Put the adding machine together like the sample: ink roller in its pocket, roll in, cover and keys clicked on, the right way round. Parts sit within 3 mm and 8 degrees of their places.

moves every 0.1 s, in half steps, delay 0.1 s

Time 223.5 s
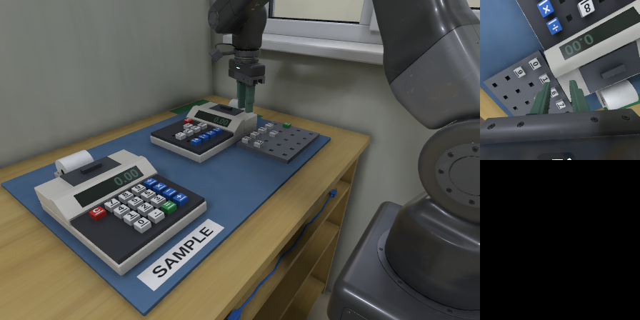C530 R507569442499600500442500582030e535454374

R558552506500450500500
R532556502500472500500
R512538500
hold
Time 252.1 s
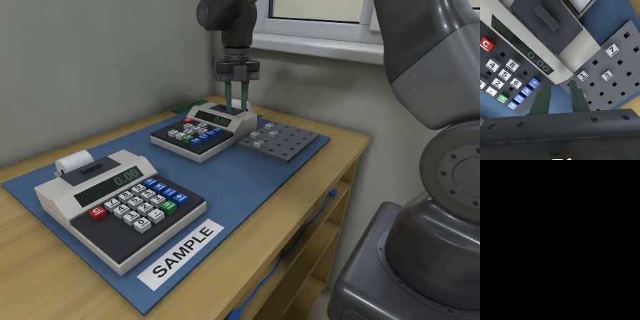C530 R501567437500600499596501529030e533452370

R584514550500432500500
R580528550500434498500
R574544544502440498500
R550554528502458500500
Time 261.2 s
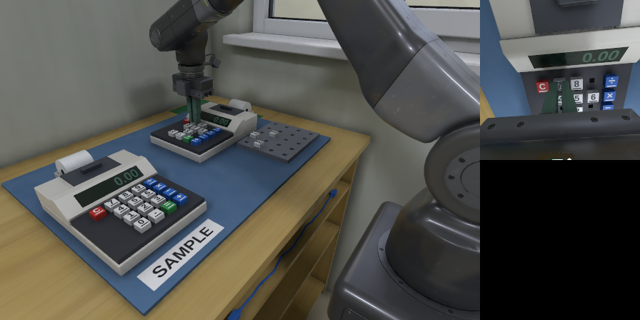C530 R468578441499600500581501441006e513470377

R500520500500500498500
R500506500
R502490500
R502486500
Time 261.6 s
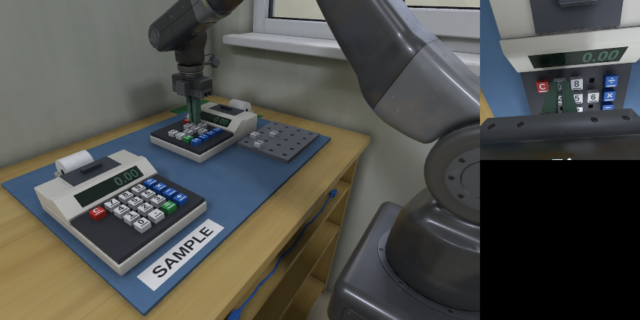C530 R468578441501600500581499441005e513470377

R502488498
hold
hold
R510468494500490500500
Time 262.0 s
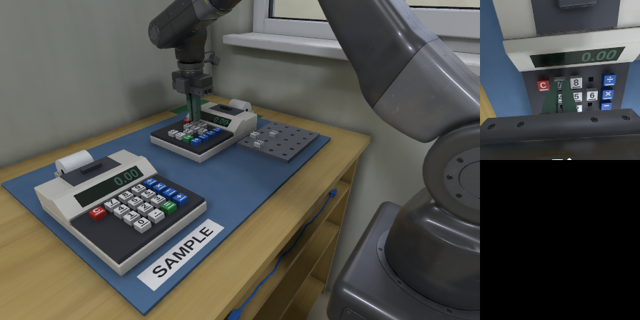C530 R468577442500600500581500441006e514469377

R522442488500478500524
R546446478500456502500
R566472470500436500500
R576492466500428500500
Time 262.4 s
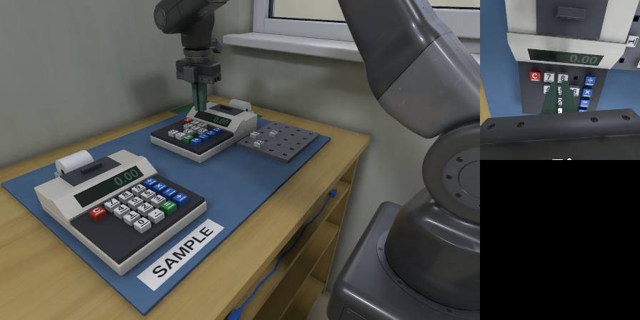C530 R475568438500600500593500462012e519462373

R576504466500426500500
R576508466500424500500
R576510464500424500500
R576510464500424498500
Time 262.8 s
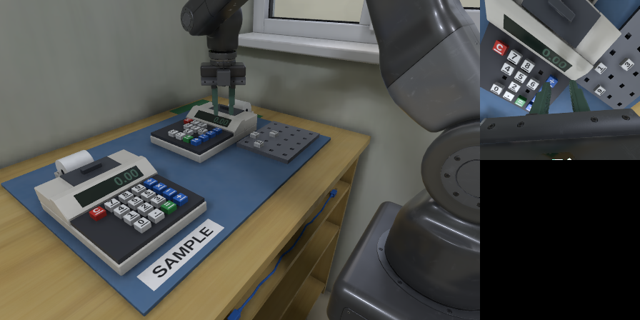C530 R492569431499600500599501517030e528454369

R578512464500424498500
R576518464500424500500
R570528466500430500500
R552544476500448500500
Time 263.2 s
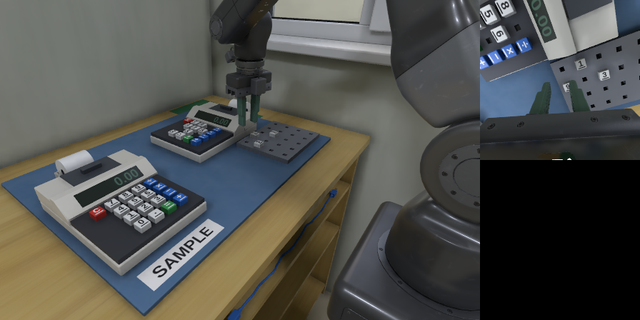C530 R508573424499600500574500567030e536448365

R530550486500468498500
R514534492500486498500
hold
R502500498
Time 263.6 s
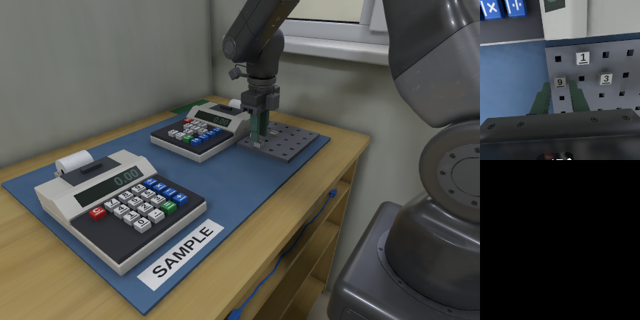C530 R514581421500600500559500581030e536449368

hold
hold
hold
R502510498
R502522498
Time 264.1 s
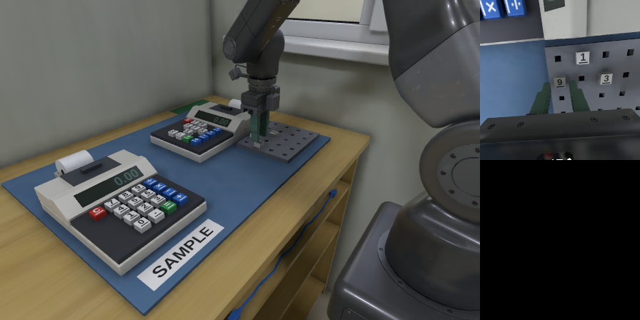C530 R514581421500600500559500581030e536450368

R500520498
R500510500
hold
hold
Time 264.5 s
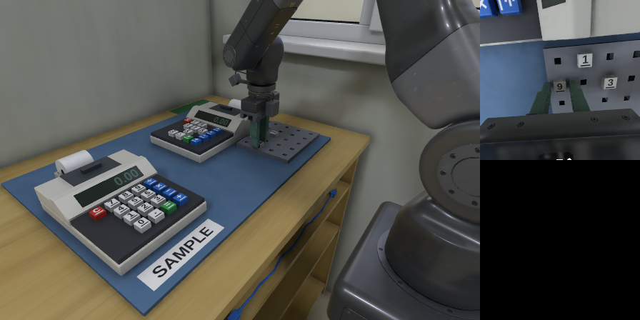C530 R514585421500600500559500581030e534451370

R500498498500500500470
hold
hold
hold
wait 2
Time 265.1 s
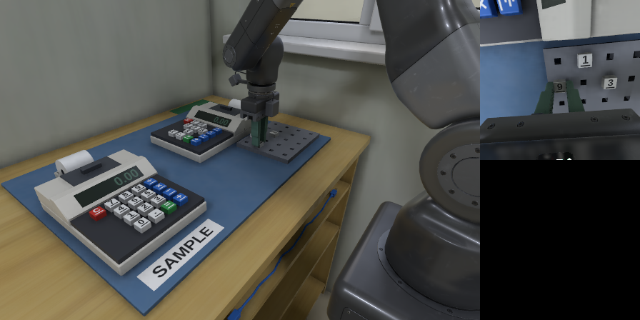C530 R514585421500600500559500581019e534451370

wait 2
R502488498
R502474498
R498450500500504500500
R492430502500512500500
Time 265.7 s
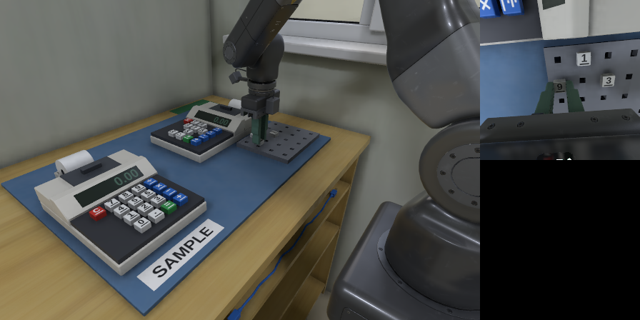C530 R514582421500600500559500581019e535450369

R476426506500532500500
R460438512500552500500
R450462516500564500500
R448482518500566500500
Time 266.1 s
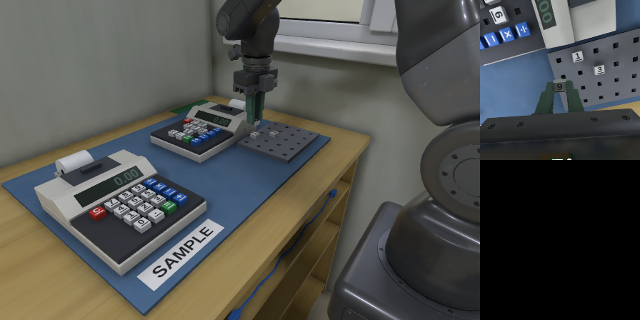C530 R509568423500600500576500565019e539446363

R450492518500568500500
R450494518500568502500
R450494516502568502500
R450492516502568500500
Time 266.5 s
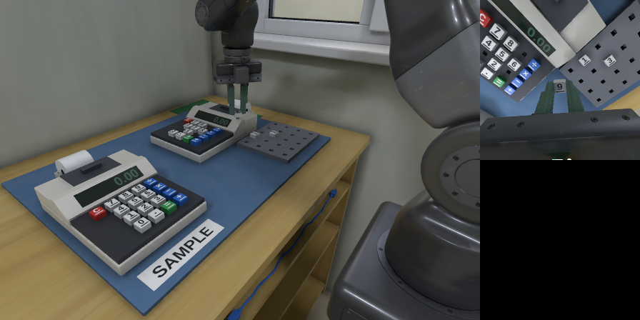C530 R498565427500600500598500520019e534449364

R450492516500568500500
R450496516500566502500
R452510516500566502500
R456526514500560500500
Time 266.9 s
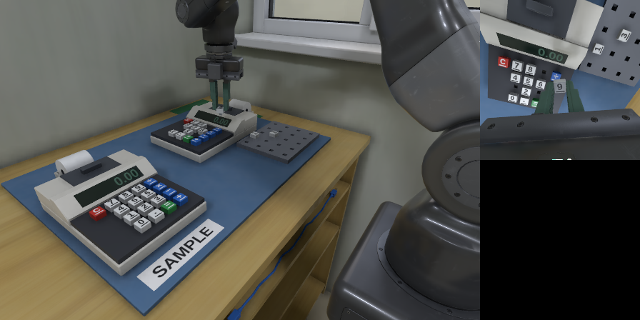C530 R487564431500600500595500470019e528453367

R470542510500542500500
R486548504502520500500
R498530500502508502500
hold
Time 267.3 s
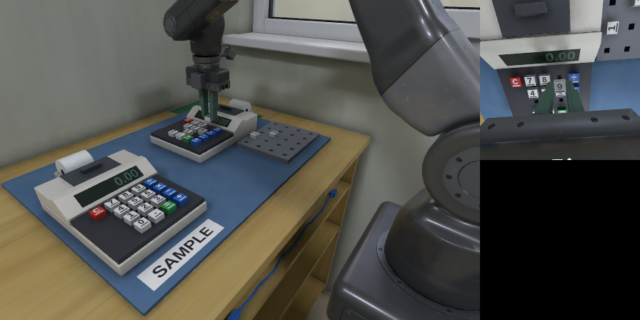C530 R480573433500600500581500442019e521459371

R502498498500500500500
hold
hold
R502510500
